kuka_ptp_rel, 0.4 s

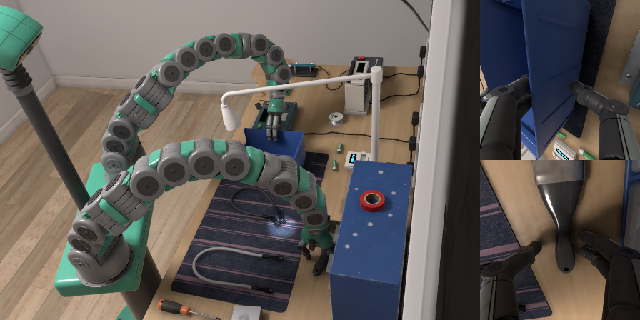R joints 19 18 -16 16 22 20 25, 710 -211 17, 0 0 -100, 89 -46 0, 53, tips 0 -35 146, 12 35 147, -12 35 147. L joints -8 18 26 12 -5 32 -137, 606 325 86, -18 -56 -81, 24 77 -59, 27, tips 0 22 145, 12 -22 146, -12 -22 146. Camera 677 -1162 1304, -11 75 -66, 99 0 -16

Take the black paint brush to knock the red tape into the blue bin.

R: GRIP(37.8)
R: SET_thumb({thumb_x 0.0, thumb_y 6.8, thumb_z 0.1})
R: SET_index({index_x 0.0, index_y -4.9, index_z 0.1})
R: SET_middle({middle_x 0.0, middle_y -5.0, middle_z 0.1})
L: GRIP(15.3)
L: SET_thumb({thumb_x 0.0, thumb_y -4.8, thumb_z 0.0})
L: SET_index({index_x 0.0, index_y 4.5, index_z 0.0})
L: SET_middle({middle_x 0.0, middle_y 4.5, middle_z 0.0})
